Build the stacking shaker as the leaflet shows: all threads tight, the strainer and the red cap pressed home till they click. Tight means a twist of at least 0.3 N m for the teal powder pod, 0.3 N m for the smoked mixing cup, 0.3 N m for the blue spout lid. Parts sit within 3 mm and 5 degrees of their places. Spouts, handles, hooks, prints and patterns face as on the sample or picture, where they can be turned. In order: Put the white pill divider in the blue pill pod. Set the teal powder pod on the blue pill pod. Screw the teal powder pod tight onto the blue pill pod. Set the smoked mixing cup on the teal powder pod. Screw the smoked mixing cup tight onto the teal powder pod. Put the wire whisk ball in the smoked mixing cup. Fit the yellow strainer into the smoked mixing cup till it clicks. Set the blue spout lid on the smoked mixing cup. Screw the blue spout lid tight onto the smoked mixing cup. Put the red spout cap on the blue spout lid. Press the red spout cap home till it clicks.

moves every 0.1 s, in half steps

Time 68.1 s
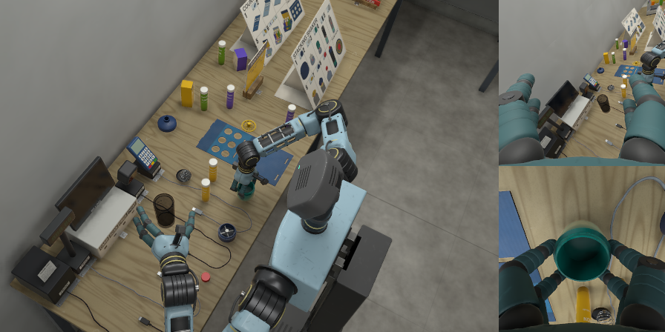C557 R525912498500600500447500415057t520464630i519537631m481524629r481476630e593830520 L468786398477529593593535512112t519566631i519434631m481434631r481566631e490829300

Ri501446473m502463481r502536481
R501494496500496500500i502446472m502463481r502536481
R499490490500488500500i502446472m502463481r502536481
R496480476500472500500i502446472m502463481r502536481
R491470461500454500500i502446472m502463481r502536481
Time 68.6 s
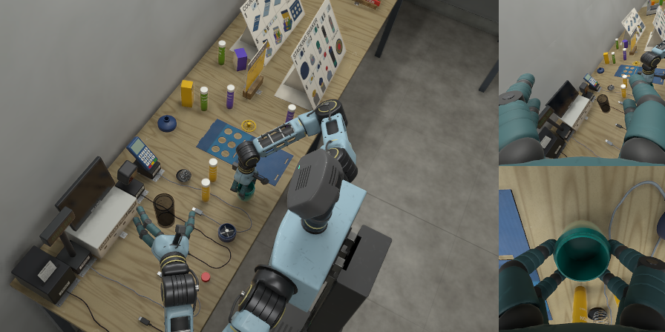C557 R525911497500600500452500412057t520464630i519537631m481524629r481476630e593830520 L468786399477529593593535512112t519566631i519434631m481434631r481566631e490829300

R486460442500432500500i502446472m502463481r502536481e474498503
R484456426500410500500i502446472m502463481r502536481e461500502
R479458410500392500500i502446472m502463481r502536481
R478464398500380500500i502446472m502463481r502536481
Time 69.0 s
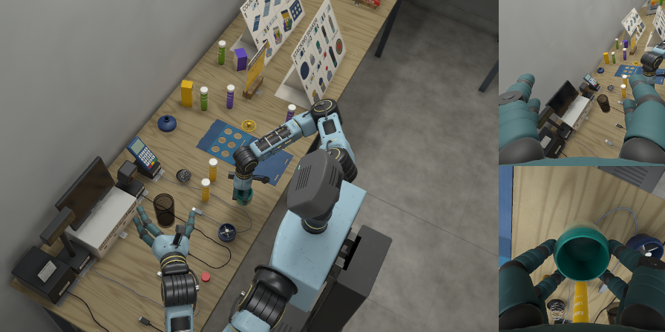C557 R522905486500600500494500400057t520464630i519537631m481524629r481476630e588830520 L468786399477529593593535512112t519566631i519434631m481434631r481566631e490829300

R477470392500372500500i502446473m502463482r502536482
R476474390500368500500i502446473m502463482r502536482
R476478390498368501500i502446472m502463481r502536481
R476482390498366501500i502446472m502463481r503536481
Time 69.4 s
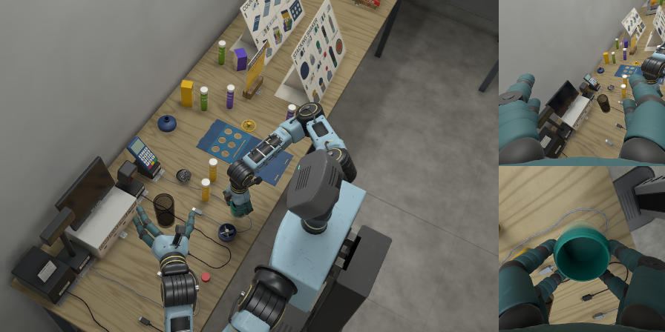C557 R518900469500600500561500421057t520464630i519537631m481524630r481476630e575833518 L468786398477529593593535512112t519566631i519434631m481434631r481566631e490829300

R477488394498372501500i502446472m503463481r503536481
R479498400500378500500i502446473m503463482r503536482e406508462
R480508412500392500500i502446473m503463482r503536482
R484514426501408502500i502446472m503463482r503536482
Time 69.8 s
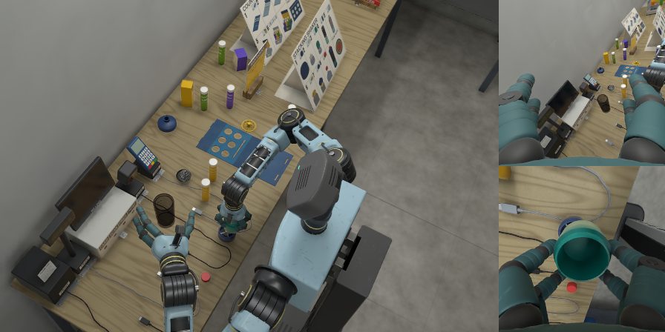C557 R514900453501600500597500477057t520464630i519537631m481524630r481476630e561835512 L468786398477529593593535512112t519566631i519434631m481434631r481566631e490829300

R489516445499432502500i503446472m503463482r503536482
R494512462499454502500i503446472m503463482r503536482
R498508478498474501500i503446472m503463482r503536482
Ri503446472m503463482r503536482
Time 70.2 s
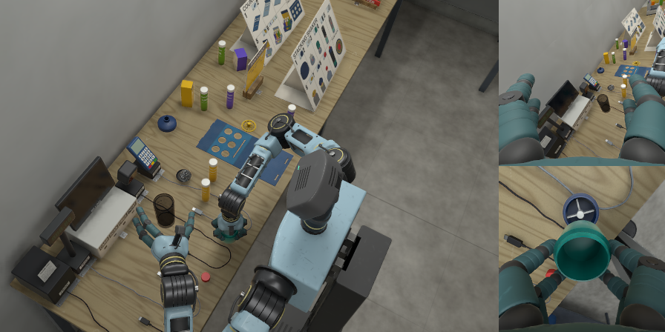C557 R512902445500600500600500509057t520464630i519537631m481524630r481476630e554836508 L468786398477529593593535512112t519566631i519434631m481434631r481566631e490829300

Ri503446472m503463482r503536482
Ri503446472m503463482r503536482
Ri503446472m503463482r503535482
Ri503446472m503463482r503535482
R503498503500498500500i503446472m503463482r503535482
R504500507500492500500i503446472m503463482r504535482
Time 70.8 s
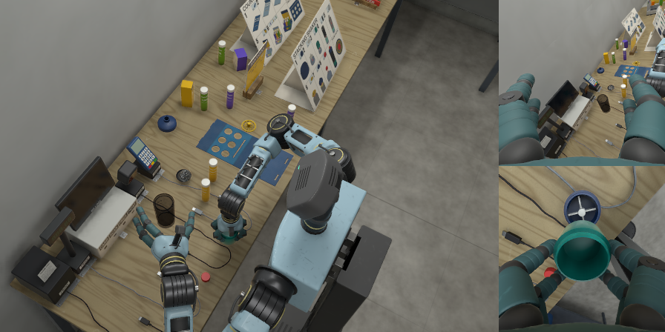C557 R512902445500600500599500511057t520464630i519537631m481524630r481476630e554836508 L468786398477529593593535512112t519566631i519434631m481434631r481566631e490830300

R504502513500480500500i503446472m504463482r504535482
R503504524502464501500i503446472m504463482r504535482
R503508532502448501500i503446472m504463482r504535482
R503510541502436501500i503446472m504463482r504535482
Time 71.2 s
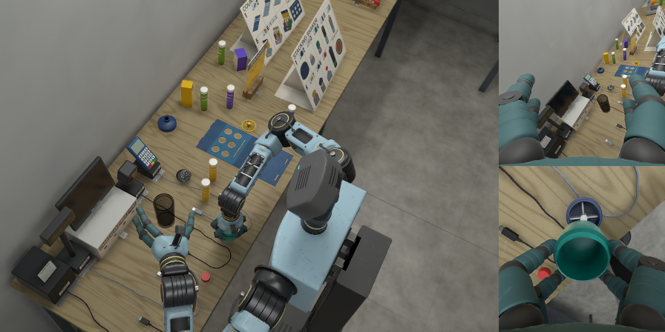C557 R512903448500600500596500527057t520464630i519537631m481524630r481476630e555835509 L468786398477529593593535512112t519566631i519434631m481434631r481566631e490830300

R503516543502434499500i503446472m504463482r504535482
R502522539502442499500i503446472m504463482r504535482
R504528528502458499500i504446472m504463482r504535482
R502532516i504446472m504463482r504535482
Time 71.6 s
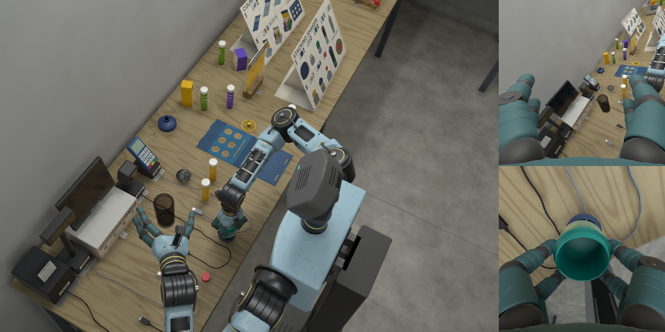C557 R512906454500600501582499557057t520464630i519537631m481524630r481476630e557832512 L468786398477529593593535512112t519566631i519434631m481434631r481566631e490830300

R502530508i504446471m504463482r504535482
R503522503500496500500i504446471m504463482r504535482
Ri504446471m504463482r504535482
Ri504446471m504463482r504535482
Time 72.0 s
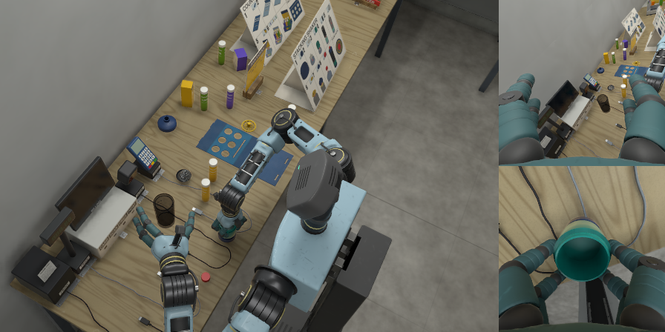C557 R512910455500600502579499561057t520464630i519537631m481524630r481476630e557833511 L468786398477529593593535512112t519566631i519434631m481434631r481566631e490829300

Ri504446471m504463482r504535482
Ri504446471m505463482r505535482
Ri504446471m505463482r505535482
R502502499i504446471m505463482r505535482
R502506499i504446471m505463482r505535482
R502510499i504446471m505463482r505535482
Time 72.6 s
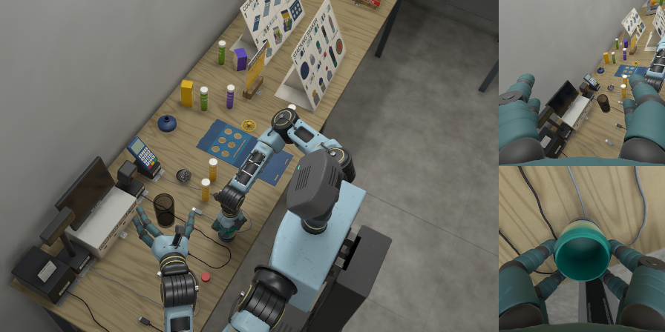C557 R512911455500600502579499561057t520464630i519537631m481524630r481476630e557834511 L468786398477529593593535512112t519566631i519434631m481434631r481566631e490830300

R504512501i504446471m505463482r505535482
Ri504446471m505463482r505535482
R502498501i504446471m505463482r505535482
Ri504447472m505464483r505535483
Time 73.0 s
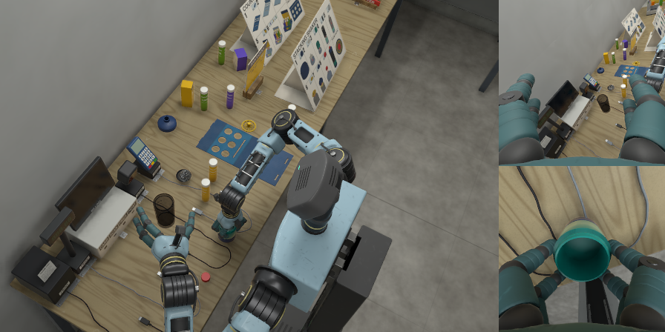C557 R512912455500600502579499561057t520464630i519537631m481524630r481476630e557834511 L468786398477529593593535512112t519566631i519434631m481434631r481566631e490830301

Ri504447472m505464483r505535483
Ri505447472m505463483r505535483
Ri505446472m505463483r505535483
Ri505446472m505463483r505535483
Rt498535488i502450476m502466485r502532485
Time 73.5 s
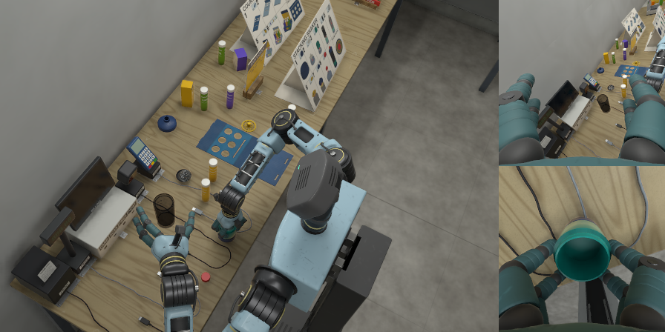C557 R512912455500600502579499561057t520464630i519538631m481525630r481476630e557834511 L468786398477529593593535512112t519566631i519434631m481434631r481566631e490829300

Rt499516497i503475494m503484495r503515495
Rt500499500i500501500m500501500r500499500
Rt500497500i500502500m500502500r500497500
Rt500496500i500504500m500504500r500496500
Rt499492500i500508500m500516500r500483500
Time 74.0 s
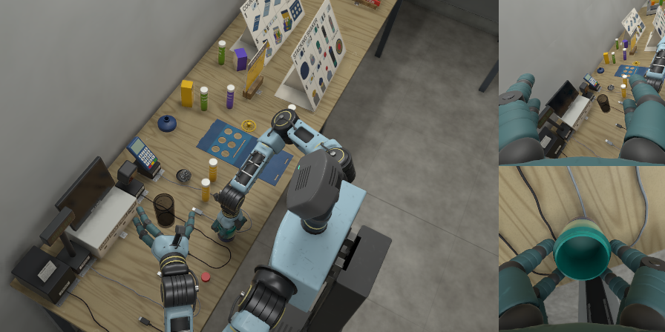C557 R512912455500600502579499561065t521460630i519541631m481528630r481472630e557834511 L468786398477529593593535512112t519566631i519434631m481434631r481566631e490830300

Rt499492501i500508500m500519500r500481501
Rt498497501i500503500m500513501r500487501
Rt499502501i500497500m500505501
Rr500499500
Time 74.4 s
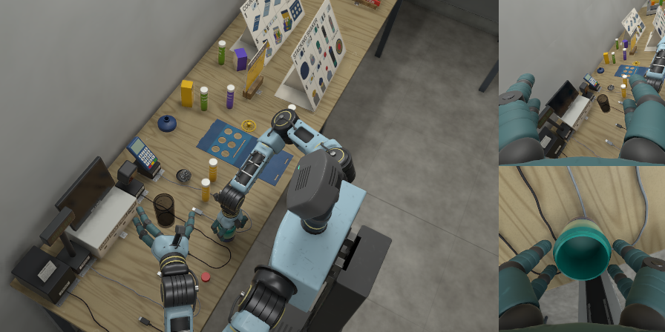C557 R512912455500600502579499561073t519456631i519545631m481543631r481457631e557834511 L468786398477529593593535512112t519566631i519434631m481434631r481566631e490830300

Rm500499500
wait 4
R501500504
R498500507498500501500
R495498512
R493498512496500501500
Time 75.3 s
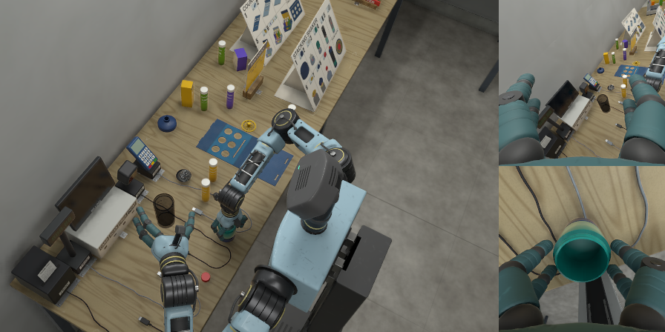C557 R511912456500600501579499561070t519457631i519543631m481542631r481457631e558834511 L468786398477529593593535512112t519566631i519434631m481434631r481566631e490830300

R494498510
R498498507
hold
hold
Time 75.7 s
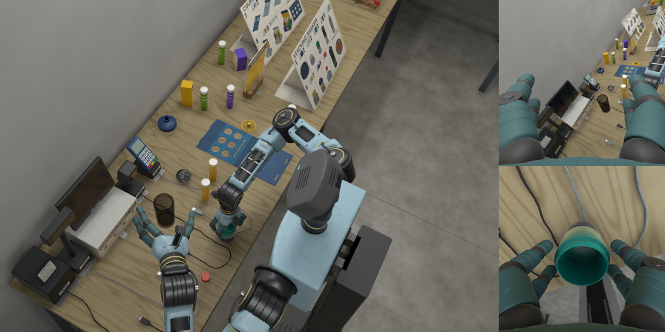C557 R510911457500600500579500561070t519457631i519543631m481542631r481457631e558833512 L468786398477529593593535512112t519566631i519434631m481434631r481566631e490830300

hold
Rt500504500i500495500m500495500r500505500
R502500501
Rt500504500i500495500m500495500r500505500
Rt500504500i500495500m500495500r500505500
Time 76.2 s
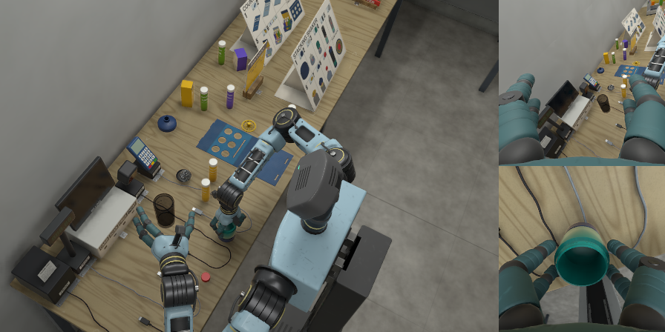C557 R510911457500600500579500561061t519461631i519538631m481538631r481462631e558833512 L468786398477529593593535512112t519566631i519434631m481434631r481566631e490830300

Rt500505500i500495500m500495500r500505500
Rt500505500i500495500m500495500r500505500
Rt500505500i500495500m500495500r500505500
Rt500506499i500490499m500490499r500510499
R502502499t500520495i500469491m500469491r500531491
R502508499t500532489i500453479m500453479r500547479
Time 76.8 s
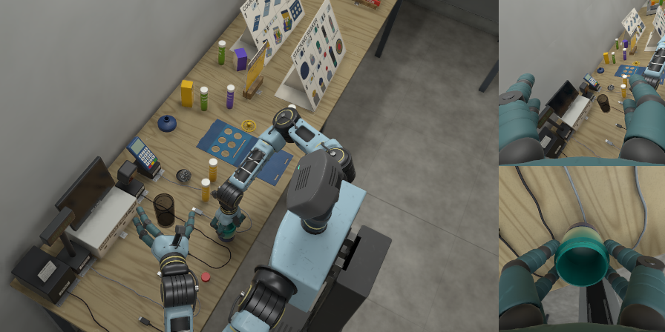C557 R510912457500600500579500561051t519467631i519534631m481533631r481467631e558833512 L468786398477529593593535512112t519566631i519434631m481434631r481566631e490830300

R502512499500516500500t500535486i500449474m500449473r500550474
R502516501500544500500t499533487r500549475
R502518501500578500500
R502518501500610500500m500450474
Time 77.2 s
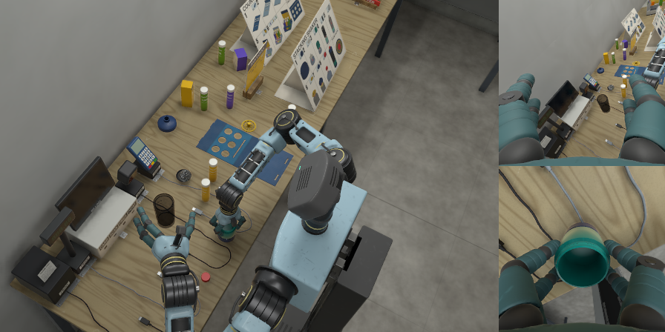C557 R510912457500600500592500539049t519468630i519533631m481533631r481468631e559834512 L469786398477529593593535512112t519566631i519434631m481434631r481566631e490830301

R502518501500630500500
R502520501500640500500
R502520501500644500500
R502520501500646500500
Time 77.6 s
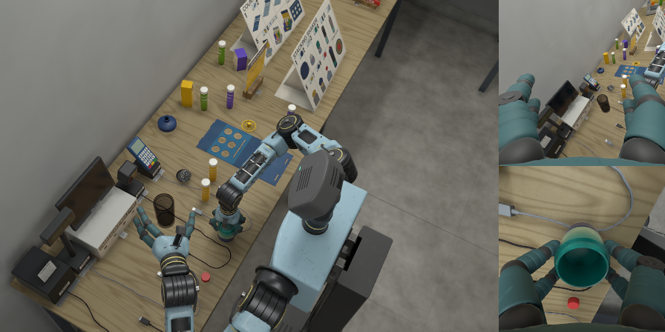C557 R510912457500600500594500466049t519468630i519533631m481533631r481468631e562839511 L469786398477529593593535512112t519566631i519434631m481434631r481566631e490830301

R502520501500646500500
R504520501500646500500
R504520501500646500500
R504520501500646500500
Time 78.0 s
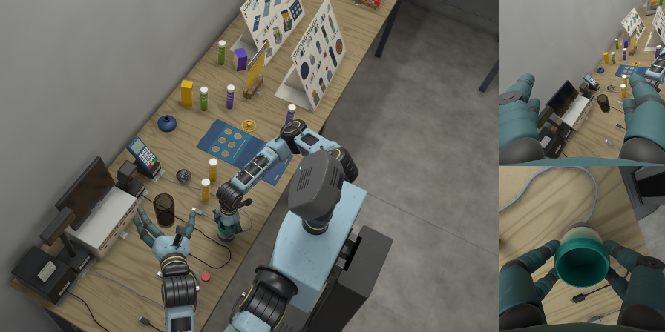C557 R510912457499600500541500409049t519468630i519533631m481533631r481468631e565844509 L469786398477529593593535512112t519566631i519434631m481434631r481566631e490829300

R504522501500646500500
R504522501499646498500
R504522499499648498500
R504522499499648498500
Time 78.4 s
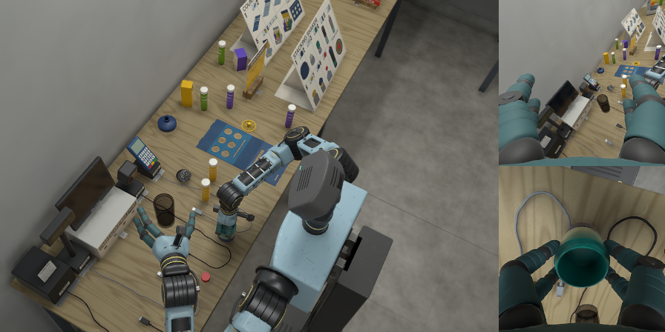C557 R510913457499600500464500407049t519467630i519533631m481532631r481468631e569850506 L469786398477529593593535512112t519566631i519434631m481434631r481566631e490829300

R504522499499646498500
R504522501499646498500
R504522501499646498500
R502522499498646499500
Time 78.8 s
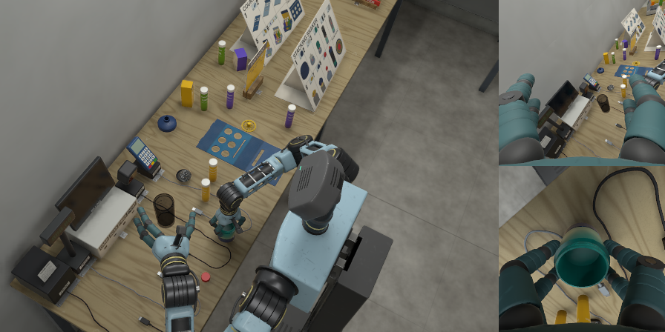C557 R510913457499600500408499461049t519467630i519533631m481533631r481468631e572855502 L469786398477529593593535512112t519566631i519434631m481434631r481566631e490829300

R502522499498646499500
R502522499498646499500
R502522499499646498500
R502520501499646498500
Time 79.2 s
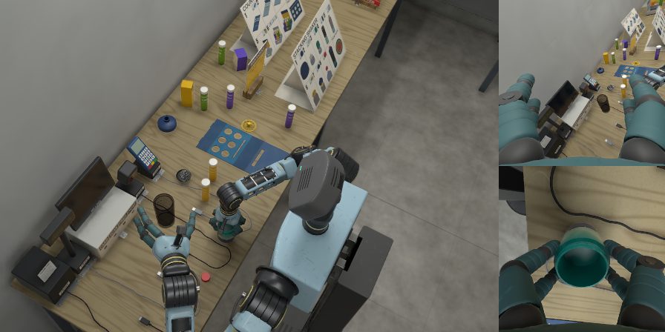C557 R510913457500600500408500538049t519468630i519533631m481533631r481468631e576861496 L469786398477529593593535512112t519566631i519434631m481434631r481566631e490829300

R502522501500646500500
R502522501498646501500
R502522501498648501500
R502520501498648501500
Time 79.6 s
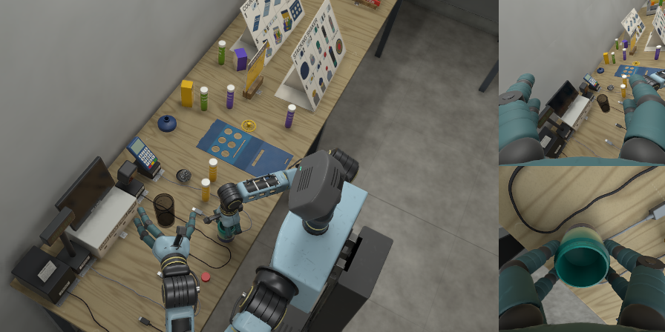C557 R510913457499600500463500593049t519468630i519533631m481533631r481468630e580867488 L469786398477529593593535512112t519566631i519434631m481434631r481566631e490829300

R502520501499638498500
R501522504499622498500
R501522504499592498500
R503520503500558500500
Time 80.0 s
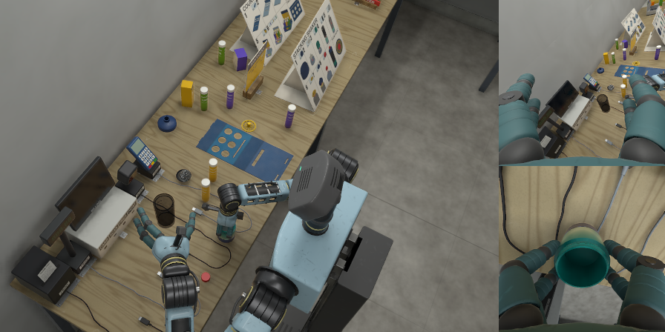C557 R510913457500600500525500597049t519468630i519533631m481533631r481468631e582872478 L469786398477529593593535512112t519566631i519434631m481434631r481566631e490829300

hold
hold
hold
hold
R501502504t499526492i500460484m500460484r500539484
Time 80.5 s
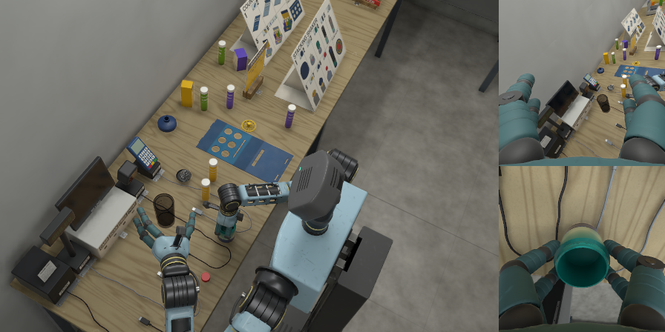C557 R510913457500600500533500595049t519468630i519533631m481533631r481468631e583873476 L469786398477529593593535512112t519566631i519434631m481434631r481566631e490829300

R501504504t500509498i500485497m500485497r500514497
R501504504t500499500i500501500m500501500r500499500
R503504503499496502500t500497500i500503500m500503500r500497500
R504504501499472502500t500496500i500505500m500505500r500496500
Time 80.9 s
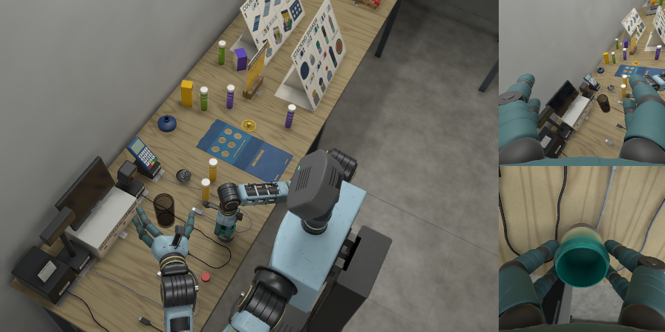C557 R510913457500600500532500595055t519465630i519535631m481535631r481465630e583873476 L468786398477529593593535512112t519566631i519434631m481434631r481566631e490829300

R504502501501444502500t499493501i500507500m500508500r500492500
R504500501500410500500t499493501i500506500
R502500501500386500500t499497501i500503500m500504500r500496500
R502500501500372500500m500501500
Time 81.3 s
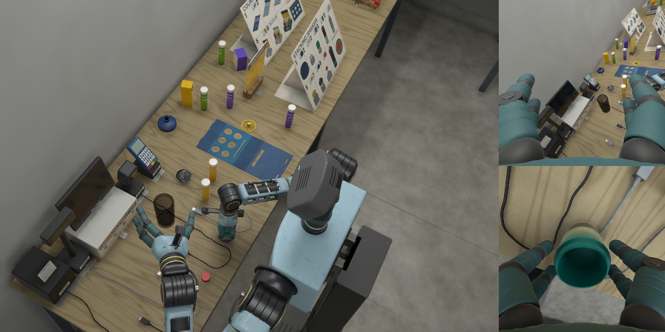C557 R510913457500600500493500600068t518458631i519541631m481542631r481458631e582870482 L468786398477529593593535512112t519566631i519434631m481434631r481566631e490829300

R502500501500366500500
R502500501500364500500e477464560
R502500501500366500500
R502500501500378500500
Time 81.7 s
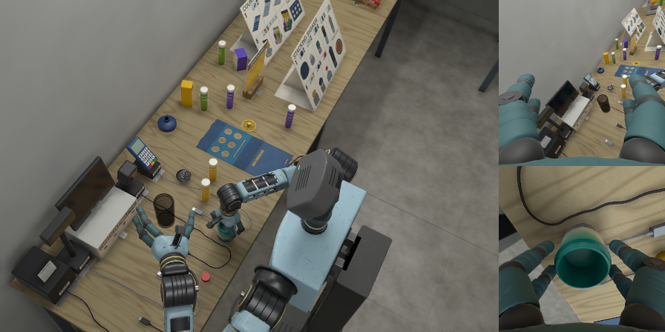C557 R510913457499600501427499568067t518458631i519541631m481542631r481458631e579865491 L468786398477529593593535512112t519566631i519434631m481434631r481566631e490829300

R502500501498396499500
R502500501498432499500
R502500501498464501500
hold
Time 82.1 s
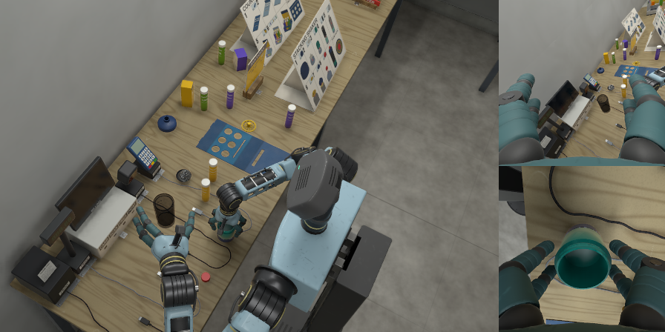C557 R510913457500600500404500529067t518459631i519541631m481542631r481458631e576862496 L468786398477529593593535512112t519566631i519434631m481434631r481566631e490829300

R502498501500496500500
hold
hold
hold
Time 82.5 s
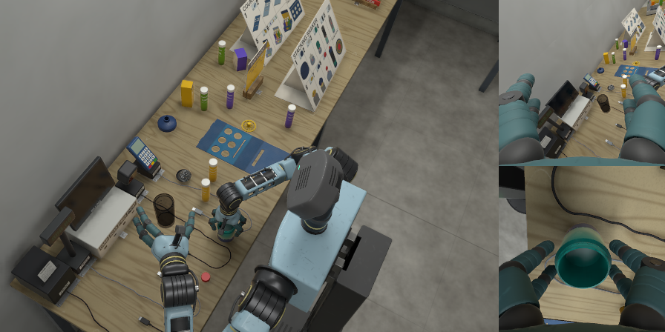C557 R510913457500600500404500527067t518459631i519541631m481542631r481458631e576862496 L468786398477529593593535512112t519566631i519434631m481434631r481566631e490829300

Rt500505500i500494500m500495500r500506500
hold
Rt500505500m500495500r500506500
Rt500505500i500495500m500495500r500505500
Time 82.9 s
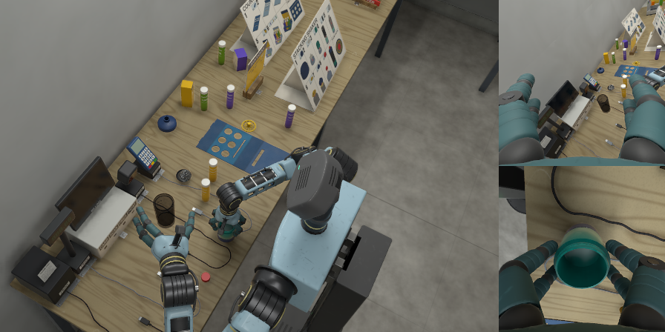C557 R510913457500600500404500527057t518464631i519537631m481537631r481464631e576862496 L468786398477529593593535512112t519566631i519434631m481434631r481566631e490829300

Rt500505500i500495500m500495500r500505500
R502504499t501500500i500500501m500495500r500505500
R502508499t500506499i500490499m500490499r500510499
R502514499t500520495i500469491m500470492r500530492
R502518501t500533489i500452479m500454480r500546480
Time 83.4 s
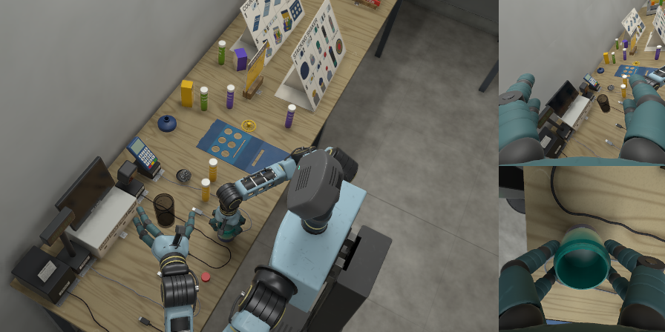C557 R510914457500600500404500527051t519467631i519534631m481534631r481466631e576862496 L468786398477529593593535512112t519566631i519434631m481434631r481566631e490829300

R504522501t500535487i500449475m500450475r500550475
R504524501i500450475
R502524501
R502526501
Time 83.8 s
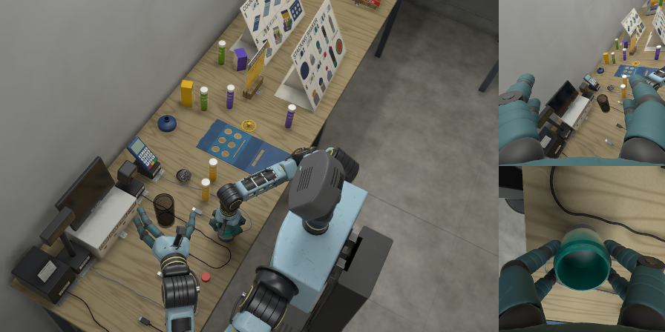C557 R510914457499600500404499527049t519468630i519534631m481533631r481468630e576862495 L469786398477529593593535512112t519566631i519434631m481434631r481566631e490829301

hold
R502526501499514498500
R502528501499538498500
R502528501499568498500
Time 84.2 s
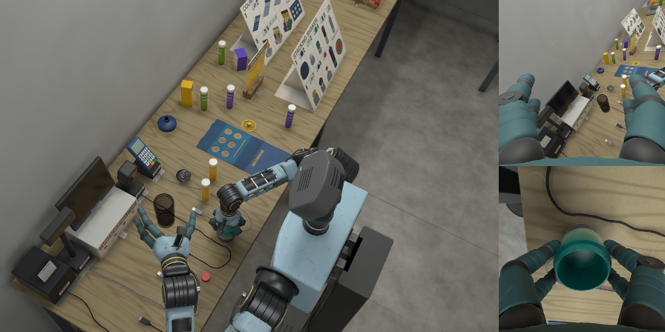C557 R510914457499600500407499537049t519468630i519533631m481533631r481468630e577862495 L469786398477529593593535512112t519566631i519434631m481434631r481566631e490830301

R502528501498596499500
R502526501498614499500
R502526501498622499500
R502526501499626498500
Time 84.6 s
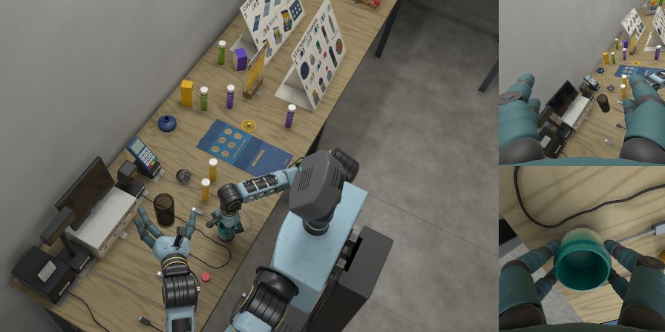C557 R510914457499600500444500583049t519468630i519534631m481533630r481468630e579867489 L469786398477529593593535512112t519566631i519434631m481434631r481566631e490830300

R502528501499626498500
R502528501499628498500
R502526501498628499500
R502526501498628499500
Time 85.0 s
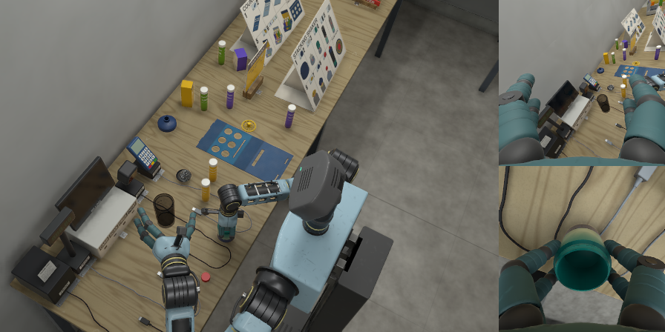C557 R510914457499600500510500599049t519468630i519534631m481533630r481468630e582871480 L469786398477529593593535512112t519566631i519434631m481434631r481566631e490829300

R502526501498628501500
R502526501500620500500
R502526501500606500500
R503526503498580499500
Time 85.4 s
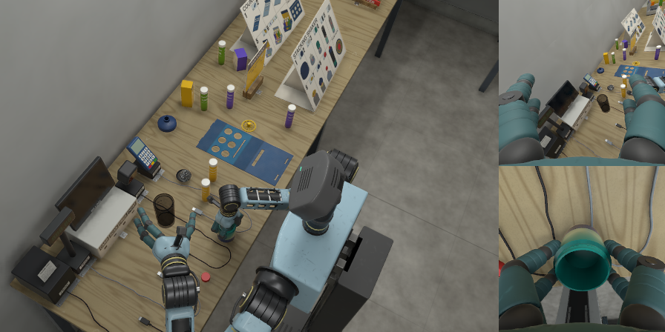C557 R510914457499600501567500574049t519468630i519534631m481533630r481468630e584875468 L469786398477529593593535512112t519566631i519434631m481434631r481566631e490829300

R503526503498550499500
hold
hold
hold
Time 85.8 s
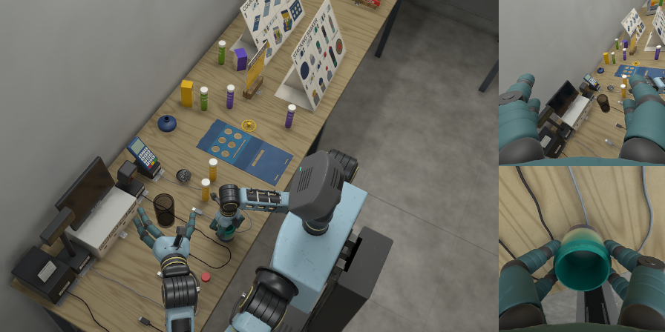C557 R510915457500600500577500563049t519468630i519533631m481533630r481468630e584875464 L469786398477529593593535512112t519566631i519434631m481434631r481566631e490829300

hold
R501504504t499526492i500460485m500460485r500539485
R505506503t500509498i500485497m500485497r500514497
Rt500499500i500501500m500501500r500499500
Rt500497500i500503500m500503500r500497500
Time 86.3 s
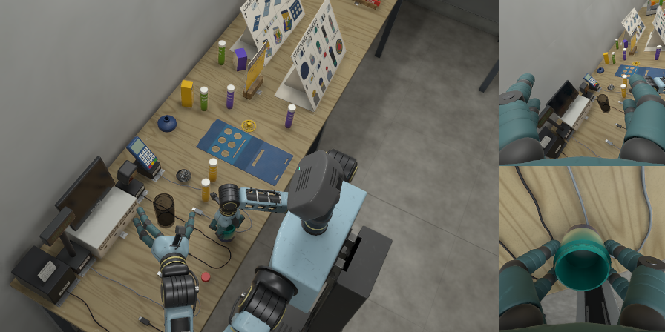C557 R510914457500600500578500563052t519467630i519535631m481534630r481466630e584875464 L468786398477529593593535512112t519566631i519434631m481434631r481566631e490829300

R504500501t500496500i500505500m500505500r500496500
R504486501t500483500i500517500m500517500r500484500
R500456500501498502500t499482501i500515500r500484501
R492428500501488502500t499489501i500510500m500510500r500489501e470494519
